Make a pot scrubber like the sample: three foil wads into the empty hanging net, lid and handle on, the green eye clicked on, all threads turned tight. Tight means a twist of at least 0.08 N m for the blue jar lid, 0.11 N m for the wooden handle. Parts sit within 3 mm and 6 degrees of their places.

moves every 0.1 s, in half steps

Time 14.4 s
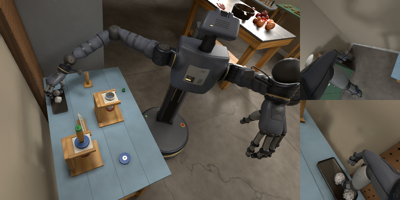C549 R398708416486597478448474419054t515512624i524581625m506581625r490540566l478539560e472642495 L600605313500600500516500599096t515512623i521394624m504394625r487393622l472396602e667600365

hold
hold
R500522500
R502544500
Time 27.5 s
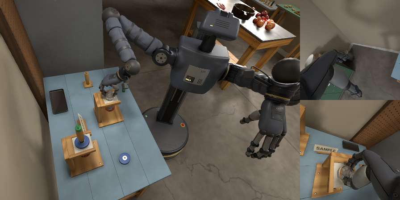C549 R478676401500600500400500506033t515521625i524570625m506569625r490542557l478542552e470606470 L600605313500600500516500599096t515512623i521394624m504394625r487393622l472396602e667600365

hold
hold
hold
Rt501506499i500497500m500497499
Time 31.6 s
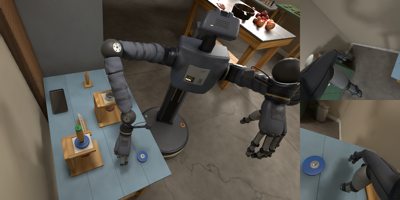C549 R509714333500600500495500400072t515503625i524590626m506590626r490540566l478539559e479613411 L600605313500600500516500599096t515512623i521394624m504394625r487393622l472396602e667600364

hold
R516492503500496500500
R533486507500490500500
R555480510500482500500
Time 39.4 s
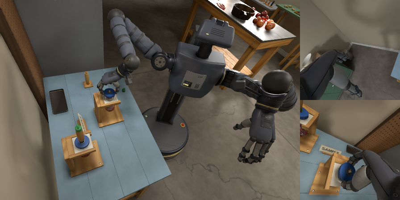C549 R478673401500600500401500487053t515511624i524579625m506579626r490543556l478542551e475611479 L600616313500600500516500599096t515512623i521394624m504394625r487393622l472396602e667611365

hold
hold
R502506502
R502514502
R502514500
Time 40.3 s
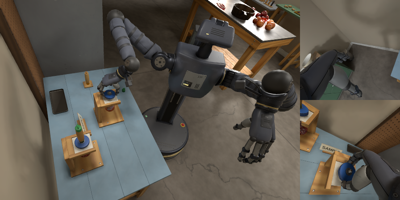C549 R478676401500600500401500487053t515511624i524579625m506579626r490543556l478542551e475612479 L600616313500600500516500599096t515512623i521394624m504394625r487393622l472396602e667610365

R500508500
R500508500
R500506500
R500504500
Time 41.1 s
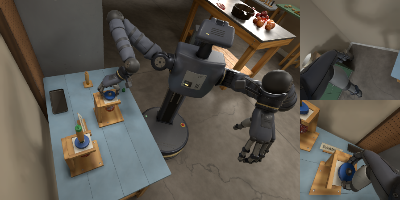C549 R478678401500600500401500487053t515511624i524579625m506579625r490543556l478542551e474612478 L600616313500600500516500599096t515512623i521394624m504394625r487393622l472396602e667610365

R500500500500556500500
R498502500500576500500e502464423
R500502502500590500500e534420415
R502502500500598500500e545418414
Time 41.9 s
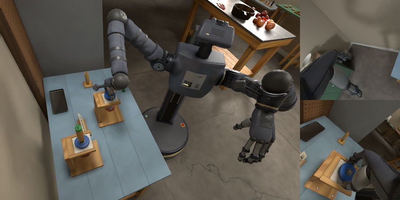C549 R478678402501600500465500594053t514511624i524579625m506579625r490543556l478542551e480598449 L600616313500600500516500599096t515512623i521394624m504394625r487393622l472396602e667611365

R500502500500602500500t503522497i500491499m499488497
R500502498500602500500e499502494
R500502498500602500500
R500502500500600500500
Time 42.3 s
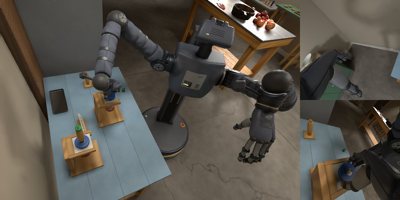C549 R479678402500600500532499595053t515511624i524579626m506579625r490543556l478542551e480599447 L600616313500600500516500599096t515512623i521394624m504394625r487393622l472396602e667611365

R500502500498600500500
R500502500500602500500e489510551
R500502500500602500500
R500502500500602500500
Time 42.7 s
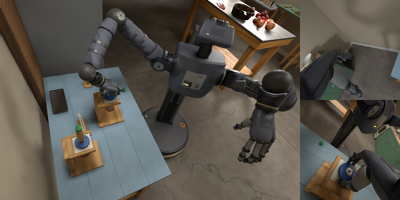C549 R479678401501600500594500535053t516511624i524579626m506579625r490543556l478542551e478600457 L600616313500600500516500599096t515512623i521394624m504394625r487393622l472396602e667610365

R500502498500602500500
R500502498500600500500
R498502500500600500500
R498502500502602500500e540480570
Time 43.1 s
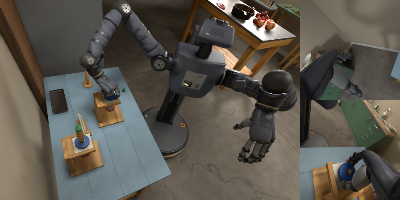C549 R479679401500600500595499468053t516511624i525579626m506579625r490543556l478542551e485594470 L600616313500600500516500599096t515512623i521394624m504394625r487393622l472396602e667610365

R498502500502602502500e533498585
R498502500500600502500e535502583
R498502500500598500500e544490563
R498502500500586500500e546478534
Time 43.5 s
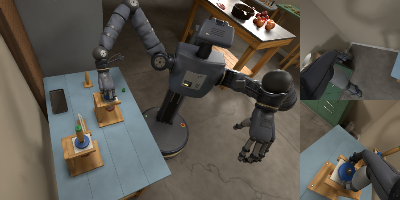C549 R479679401501600501536500407053t516511624i525579626m506579625r490543556l478542551e493593486 L600616313500600500516500599096t515512623i521394624m504394625r487393622l472396602e667611365

R500502500500568502500e543470511
R500502498500538502500
R500502498500512500500
hold
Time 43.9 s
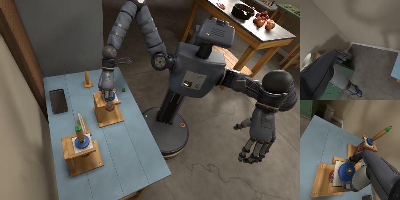C549 R479679401500600500504500400053t516511624i525579626m506579625r490543556l478542551e499589488 L600616313500600500516500599096t515512623i521394624m504394625r487393622l472396602e667610365

hold
Rt500517498i499492499m500491498
Rt500507500i500497500m500497500
Rt500499500i500501500m500501500
Rt500498500i500502500m500502500
Rt500497500i500504500m500503500
Rt500497500i500504500m500504500
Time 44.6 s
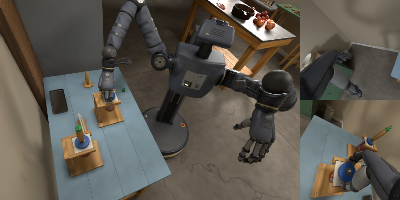C549 R479679401500600500504500400057t516508624i524580626m506581625r490543556l478542551e499589487 L600616313500600500516500599096t515512623i521394624m504394625r487393622l472396602e667611365

Rt500495500i500508500m500507500r500499502l500499501
Rt500498500r500498506l501498505
Rt499499500i499504500r500498505l500498504
Rr500499507
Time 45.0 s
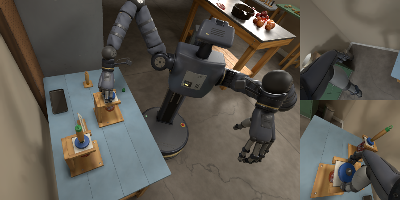C549 R479679401500600500504500400069t516504624i524588626m506588625r490541560l478540554e499589487 L600616313500600500516500599096t515512623i521394624m504394625r487393622l472396602e667611365

R500500500500498500500r500499505l501498503
R500498500500474500500t500501500
R500498500500446500500r500500502
R500500502500418500500l500500501
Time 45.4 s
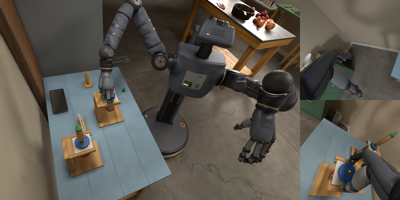C549 R479679401500600500524500403068t515505624i524589626m506588625r490540565l479538557e493595490 L600616313500600500516500599096t515512623i521394624m504394625r487393622l472396602e667611365

R500500502500398500500l500501501
R502498500500390498500e415592467
R502498500500390500500l500501501
R502498500500388500500l500500501
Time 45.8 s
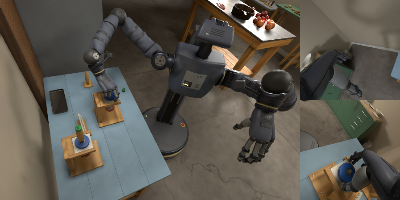C549 R479678401500600499587500451068t515505624i524589626m506588625r490541566l479539558e476614484 L600616313500600500516500599096t515512623i521394624m504394625r487393622l472396602e667611365

R502500502502392500500l500500501
R500502502502418500500
R500500502502444500500
R502500502502458500500
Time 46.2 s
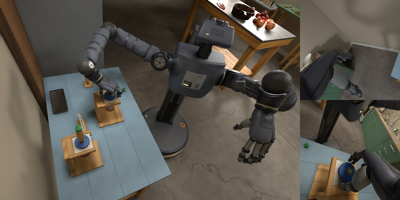C549 R479679401500600500600500509068t515505624i524589626m506588625r490541566l478539559e466628471 L600616313500600500516500599096t515512623i521394624m504394625r487393622l472396602e667611365

R502500500500462500500e482554470
R502500500500460500500e484558470
R500500502500460500500e492520470
R500500502502458500500e504460472
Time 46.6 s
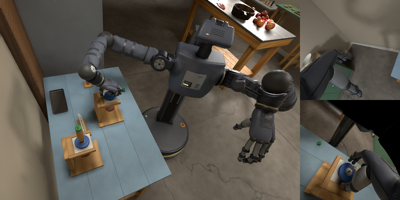C549 R479679402501600499590500543068t515505624i524589626m506588625r490541566l478539559e463637465 L600616313500600500516500599096t515512623i521394624m504394625r487393622l472396602e667611365

R502498500502454500500e513426470
R502498500500452500500e517422467
R500500500500452500500e521428470
R498502500498436500500e533412460
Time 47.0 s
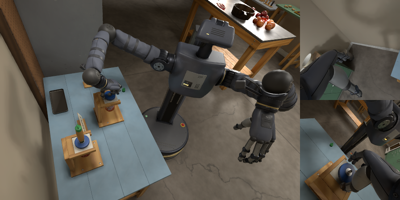C549 R479678402500600500569500572068t515505624i524589626m506588625r490541566l478539559e467621458 L600616313500600500516500599096t515512623i521394624m504394625r487393622l472396602e667610365

R498500500498410500500e553390446
R500498502500394502500e560398449
R502498500500390500500e552424468
R500498502500390498500e529458496
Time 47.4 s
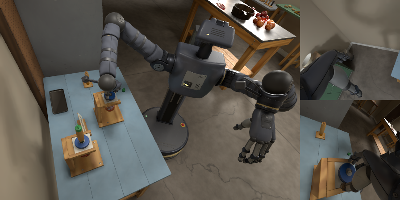C549 R478679402500600500511500599068t515505624i524589626m506588625r490541566l478539559e478600448 L600616313500600500516500599096t515512623i521394624m504394625r487393622l472396602e667611365

R496500501500388500500
R496500499498388500500
R498500500500390500500
R500500500500390500500e489522571
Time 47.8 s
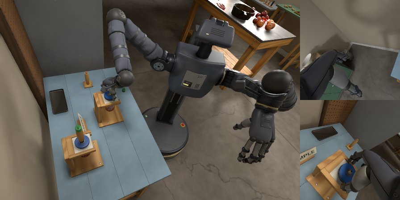C549 R478679402501600500424501565068t515505624i524589626m506588625r490541566l478539559e478600456 L600616313500600500516500599096t515512623i521394624m504394625r487393622l472396602e667610365

R500502498500390500500
R500502498500402502500
R498502498500420502500
R500500498500448500500e500526555
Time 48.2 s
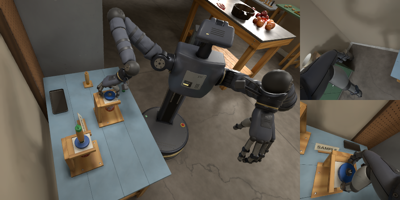C549 R478679402500600500400500497068t515505624i524589626m506588625r490541566l478539559e476608475 L600616313500600500516500599096t515512623i521394624m504394625r487393622l472396602e667611365

R500498500500480500500
R500500500
hold
Rt500501500m501499500
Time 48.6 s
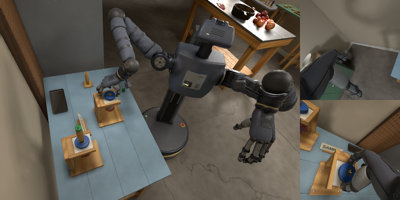C549 R478679401500600500401500488068t515505624i524589626m506588625r490541566l478539559e476609478 L600616313500600500516500599096t515512623i521394624m504394625r487393622l472396602e667610365

R500500500500500500500t500505500i500496500m501495500
hold
Rt500505500i500496500m500495500
Rt500499500i500496500m500495500
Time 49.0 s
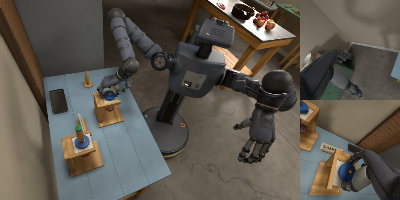C549 R478679401500600500401500487061t515508624i524585626m507583625r490541566l478539559e476609478 L600616313500600500516500599096t515512623i521394624m504394625r487393622l472396602e667610365

Ri500496500m500495500
Ri500496500m500495500
Ri500495500m499500500
Ri500495500m500501500
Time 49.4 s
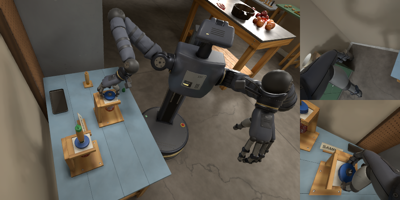C549 R478679401500600500401500488058t515506624i524579626m506579625r490541566l478539559e476609478 L600616313500600500516500599096t515512623i521394624m504394625r487393622l472396602e667610365

Ri500495500
Rt500502500i500499500m500499500
Rt501511500i500496499m500495499r500500499l501501499
Rt501519499i499493499m500491498r500500497l501501497
Rt501522498i499490498m500490498
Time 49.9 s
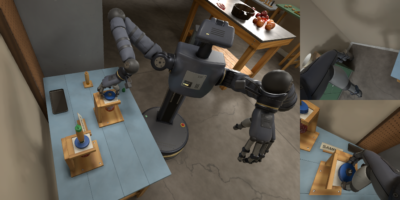C549 R478679401500600500401500488054t515509624i524578625m506578625r490541564l479540557e476609478 L600616313500600500516500599096t515512623i521394624m504394625r487393622l472396602e667610365

Rr500500497
R500498502500516500500t501522497i499488498m499489497r500500497l500500498
R500498502500542500500l500500498
R500500500500570500500m500489498r500500497l500501498e489488426
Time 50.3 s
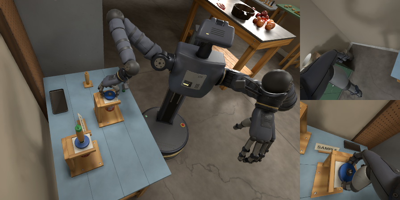C549 R478679402501600500400501510053t514509624i524577625m506577625r490540561l479540555e475609474 L600616313500600500516500599096t515512623i521394624m504394625r487393622l472396602e667610365

R500502500502592500500e512452406
R500502502502602500500m500490498r500501497l500501498e526442407
R502500500500604500500
R502500500498604500500
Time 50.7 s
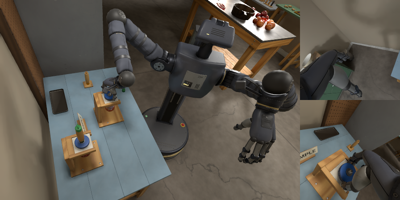C549 R478679402500600500436500577053t514509624i524577625m506577625r490541558l478541553e478600455 L600616313500600500516500599096t515512623i521394624m504394625r487393622l472396602e667611365

R500500502500604500500t503522498r500501498l500501498
R502500500500604500500
R502500500500604500500e502500482
R502500500500604500500
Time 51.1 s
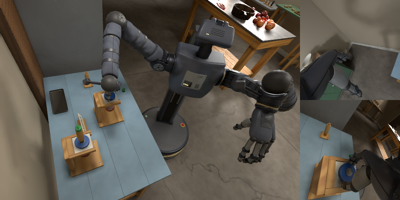C549 R479679402500600500511500599053t515509624i524577625m506577625r490542556l478542551e479600447 L600616313500600500516500599096t515512623i521394624m504394625r487393622l472396602e667611365

R502500500500604500500
R500502500498606500500
R500502500498604500500
R500500498500604500500
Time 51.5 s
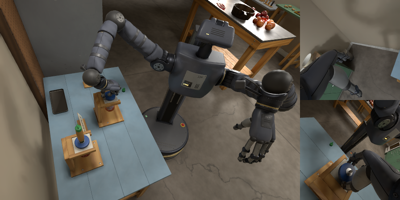C549 R479680402500600500580500561053t515509624i524577625m506577625r490542556l478542551e477601452 L600616313500600500516500599096t515512623i521394624m504394625r487393622l472396602e667611365

R500502498500604500500
R498502498500604500500
R498502498500604500500
R498502500500604502500
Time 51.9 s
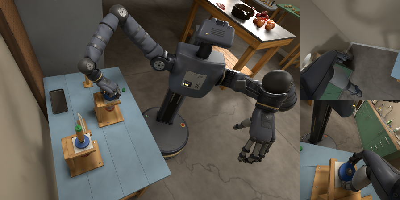C549 R479680401501600501600499495053t516510624i524578625m506578625r490542556l478542551e479599464 L600616313500600500516500599096t515512623i521394624m504394625r487393622l472396602e667611365

R498502500500604502500
R498502500500604502500e545472567
R498502500500604502500e541488578
R498502502500596500500t500521497r500501499e540492572
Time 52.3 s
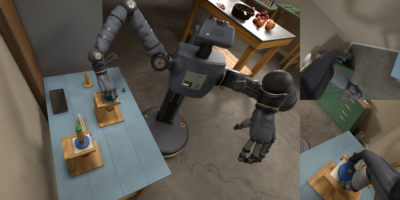C549 R479680401500600501558500418053t516509624i524578625m506577625r490542556l478542551e489593479 L600616313500600500516500599096t515512623i521394624m504394625r487393622l472396602e667611365

R498502502500582500500e538490553
R498502500500564502500e532488533
R498502500500546502500e525486516
R498502500500534500500e522484505
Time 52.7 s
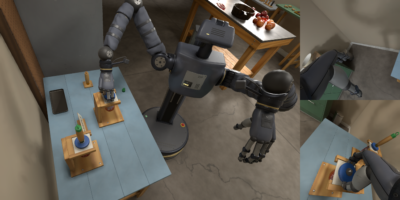C549 R479680401500600500517500401053t513509624i524577625m507578625r490543556l478542551e496591487 L600616313500600500516500599096t515512623i521394624m504394625r487393622l472396602e667611365

R498502500500532500500
R496500499500524500500t505521498
R496500499
Rt509521498m499488497
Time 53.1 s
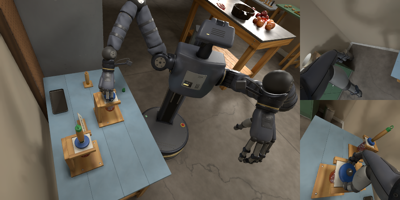C549 R479680401501600500504500400053t510509624i525576625m507578625r490543556l478542551e499588486 L600616313500600500516500599096t515512623i521394624m504394625r487393622l472396602e667611365

hold
R498500500500500500500
Rt510522498
hold
hold
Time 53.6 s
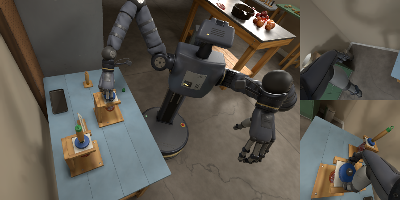C549 R479680401501600500505500400053t511509624i525576625m507578625r490543556l478542551e499588486 L600616313500600500516500599096t515512623i521394624m504394625r487393622l472396602e667611365

Rt511522498i497489498
R500500500500500500500
Rt512522498
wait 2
Rt508515499i498493499m499492498
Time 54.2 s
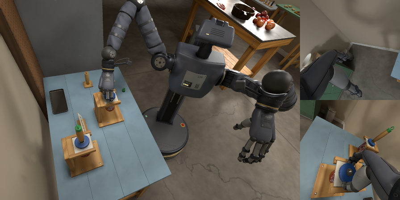C549 R479680401501600500507500400053t513509624i524577625m507578625r490543556l478542551e499588486 L600616313500600500516500599096t515512623i521394624m504394625r487393622l472396602e667611365

Rt501503500i500498500m500498500
Rt499499500i500501500m500501500
Rt499498500i500503500m500503500
Rt500497500i500504500m500504500
Rt501496500i500507500m500507500r500500501l500500501
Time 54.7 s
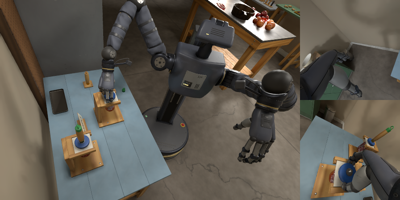C549 R479680401501600500505500400060t512506624i525580625m507582625r490543556l478542551e499588486 L600616313500600500516500599096t515512623i521394624m504394625r487393622l472396602e667611365

Rt502494500i499510500m500508500r500498504l500498504
Rt502498500r500497505l500499503
Rt502500500m499503500r500498506l501498505
Rt501502500l500500503
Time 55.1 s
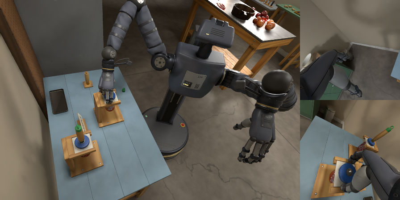C549 R479680401501600500505500400071t514503624i524589625m507589625r490540561l478540554e499588486 L600616313500600500516500599096t515512623i521394624m504394625r487393622l472396602e667611365

R500494500l500500503
R498474502500502500500r500500502l500500502e509502516
R493454505500500500500r500500502e507514536
R487446514500488500500r500500502e495538554
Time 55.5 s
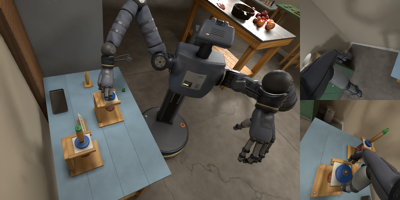C549 R478673402501600500506500400070t514504624i524589625m506589625r490540564l478540558e500589490 L600616313500600500516500599096t515512623i521394624m504394625r487393622l472396602e667610365

R480448526500472500500r500500502l501500501e476566564
R466460544500454500500e453598566
R455474556500444500500e445602547
R452488561500438500500l500499501e452582522
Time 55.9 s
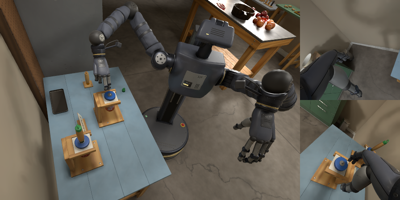C549 R470665412500600499541499409070t514504624i524589625m506589625r490540566l479540559e492608503 L600616313500600500516500599096t515512623i521394624m504394625r487393622l472396602e667611365

R452498561500436500500e459560501
R454506560500436500500e462546488
R454514562502438500500e465534480
R452520563502438500500e469522475
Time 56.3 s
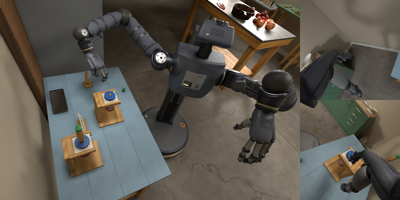C549 R459667426501600499578499438070t514504624i524589625m506589625r490540566l479539560e484619502 L600616313500600500516500599096t515512623i521394624m504394625r487393622l472396602e667611365

R450524561502438500500e469518471
R452528561502440500500
R452532561500440500500
R452536561500440500500e478506469
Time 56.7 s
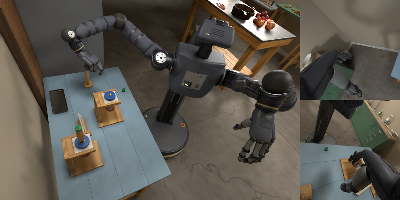C549 R450672438501600499596499473070t514504624i524589625m506589625r490540566l479539560e478624497 L600616313500600500516500599096t515512623i521394624m504394625r487393622l472396602e667611365

R453538559502442500500e484484462
R453540559502442500500e488472459
R453544559502442500500e489470455
R453550557502444502500e491474457
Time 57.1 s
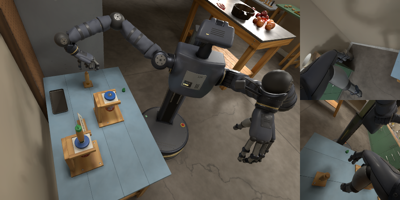C549 R438682452501600500598499522070t514504624i524589625m506589625r490540566l479539560e475619488 L600616313500600500516500599096t515512623i521394624m504394625r487393622l472396602e667611365

R458550552500450502500e492478459
R469544540500464502500e493484468
R480532526502476502500e495490476
R491518512e497496487
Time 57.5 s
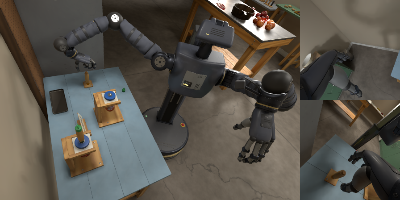C549 R432690460500600500590500544070t514504624i524589625m506589625r490540566l479539560e474616481 L600616313500600500516500599096t515512623i521394624m504394625r487393622l472396602e667611365

R499504504500496500500
hold
R500500500
R500506500t501507500i500494500m500494500
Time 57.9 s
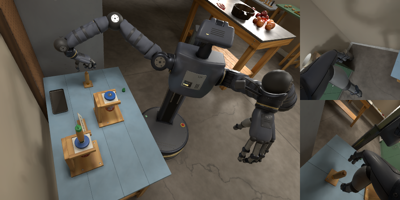C549 R431691460501600500589500546070t514504624i524589625m506589625r490540566l479539560e473616481 L600616313500600500516500599096t515512623i521394624m504394625r487393622l472396602e667611365

R500524498t501513500i500488500m500488500
R502544498t500513500i500488500m500488500
R502558498t500504500i500498500m500499500
R500560500t500499500i500499500m500499500
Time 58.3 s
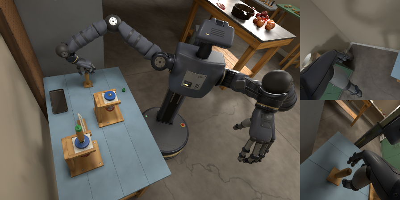C549 R432702460501600500589499546049t515515624i524579625m506579626r490540566l479539560e472619480 L600616313500600500516500599096t515512623i521394624m504394625r487393622l472396602e667611365

R500554500t500499500i500499500m500499500
R502540500t500508500i500494500m500493499r500500499l500500499
R502520500t500501500i500499500m500499500
Rt500503500i500498500m500498500r499500500l501500500
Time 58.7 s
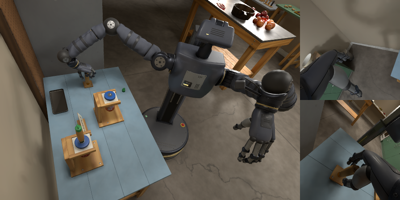C549 R432709460501600500589500546043t515518624i524576625m506576625r490540565l478539559e470623478 L600616313500600500516500599096t515512623i521394624m504394625r487393622l472396602e667611365

R500500500m500501500r500500501l500500501
Rt500501500i500499500
Rt500504500i500495500m500495500
Rt500505500i500495500m500495500
Ri500495500m500495500
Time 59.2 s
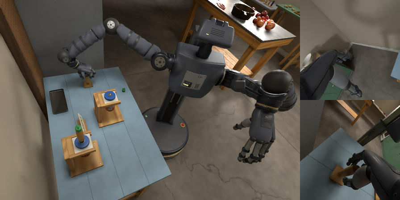C549 R432709460500600500589500546034t515522624i524571625m506571625r490540566l478539560e470623478 L600616313500600500516500599096t515512623i521394624m504394625r487393622l472396602e667611365

Rt500504500i500495500m500495500
Rt500504500i500495500m500495500
Rt500504500i500495500m500495500
Rt500504500i500495500m500495500
